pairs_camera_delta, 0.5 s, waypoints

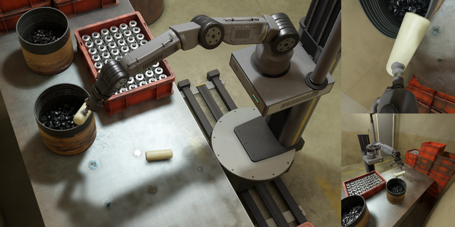R -295 0 1727, -59 63 50, 76 23 61, 0. Base. Camera 1734, 4 -55 -83

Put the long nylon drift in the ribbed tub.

position x=+1 y=+0 z=-1 rotation rx=+0.1 ry=+0.0 rz=+0.0 | base forward=+0 left=-87 turn_left=+0.0
